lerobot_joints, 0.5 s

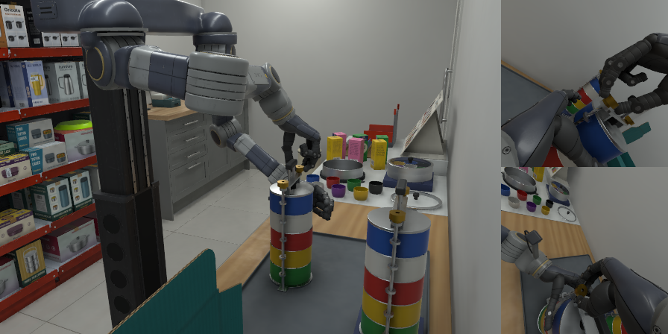R joints 18 84 -98 111 53 -65 59, 384 58 284, -4 -4 -100, 73 68 -5, 17, tips 13 31 124, 24 63 125, 6 62 125, -10 40 64, -21 39 58. L joints 104 28 -135 86 149 -35 -43, 397 16 204, 0 -100 -1, -100 0 0, 96, tips 15 23 117, 21 -117 118, 4 -118 119, -12 -118 115, -28 -114 95. Torso joints 779. Base. Camera 660 -882 575, -38 88 -29, 92 39 -2
{"right_j1.pos": 17.6, "right_j2.pos": 84.1, "right_j3.pos": -97.8, "right_j4.pos": 111.0, "right_j5.pos": 52.8, "right_j6.pos": -65.2, "right_j7.pos": 59.3, "right_grip.pos": 17, "right_thumb_x.pos": 13.2, "right_thumb_y.pos": 30.6, "right_thumb_z.pos": 123.8, "right_index_x.pos": 24.2, "right_index_y.pos": 62.5, "right_index_z.pos": 125.3, "right_middle_x.pos": 6.3, "right_middle_y.pos": 61.8, "right_middle_z.pos": 124.9, "right_ring_x.pos": -10.0, "right_ring_y.pos": 40.3, "right_ring_z.pos": 64.3, "right_little_x.pos": -21.4, "right_little_y.pos": 39.3, "right_little_z.pos": 58.4, "left_j1.pos": 103.7, "left_j2.pos": 27.8, "left_j3.pos": -135.0, "left_j4.pos": 86.1, "left_j5.pos": 148.5, "left_j6.pos": -34.6, "left_j7.pos": -43.5, "left_grip.pos": 100, "left_thumb_x.pos": 14.9, "left_thumb_y.pos": 23.5, "left_thumb_z.pos": 116.8, "left_index_x.pos": 20.7, "left_index_y.pos": -117.2, "left_index_z.pos": 117.7, "left_middle_x.pos": 4.1, "left_middle_y.pos": -117.8, "left_middle_z.pos": 118.7, "left_ring_x.pos": -12.5, "left_ring_y.pos": -117.7, "left_ring_z.pos": 115.2, "left_little_x.pos": -28.2, "left_little_y.pos": -114.4, "left_little_z.pos": 94.5, "t1.pos": 778.9, "forward.pos": 0.0, "left.pos": 0.0, "turn_left.pos": 0.0}

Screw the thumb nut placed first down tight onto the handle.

{"right_j1.pos": 3.8, "right_j2.pos": 81.2, "right_j3.pos": -95.3, "right_j4.pos": 107.7, "right_j5.pos": 46.5, "right_j6.pos": -93.6, "right_j7.pos": 99.7, "right_grip.pos": 1, "right_thumb_x.pos": 19.9, "right_thumb_y.pos": 53.6, "right_thumb_z.pos": 115.2, "right_index_x.pos": 22.2, "right_index_y.pos": 50.8, "right_index_z.pos": 121.1, "right_middle_x.pos": 5.2, "right_middle_y.pos": 49.9, "right_middle_z.pos": 119.6, "right_ring_x.pos": -9.9, "right_ring_y.pos": 40.1, "right_ring_z.pos": 58.8, "right_little_x.pos": -20.2, "right_little_y.pos": 39.8, "right_little_z.pos": 54.8, "left_j1.pos": 103.7, "left_j2.pos": 27.9, "left_j3.pos": -135.0, "left_j4.pos": 86.2, "left_j5.pos": 148.5, "left_j6.pos": -34.6, "left_j7.pos": -43.4, "left_grip.pos": 100, "left_thumb_x.pos": 14.9, "left_thumb_y.pos": 23.3, "left_thumb_z.pos": 116.9, "left_index_x.pos": 20.7, "left_index_y.pos": -117.7, "left_index_z.pos": 117.3, "left_middle_x.pos": 4.2, "left_middle_y.pos": -118.0, "left_middle_z.pos": 118.7, "left_ring_x.pos": -12.5, "left_ring_y.pos": -117.7, "left_ring_z.pos": 115.2, "left_little_x.pos": -28.3, "left_little_y.pos": -114.8, "left_little_z.pos": 94.1, "t1.pos": 778.7, "forward.pos": 0.1, "left.pos": -0.1, "turn_left.pos": 0.0}
